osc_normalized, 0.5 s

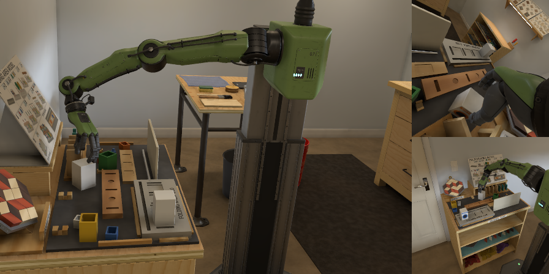R 156 -717 119, 10 -14 -99, 80 59 0, 69, tips 15 4 124, 23 89 125, 6 88 125, -10 41 66. Base. Camera 1542 -602 701, -92 18 -34, 17 98 8

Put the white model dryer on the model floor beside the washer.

[0.001, -0.002, -0.161, 0.000, 0.000, 0.000, -0.45, 0.000, 0.000, 0.000, 0.000, 0.000, 0.000, 0.000, 0.000, 0.000, 0.000, 0.000, 0.000, 0.000, 0.000, 0.000]
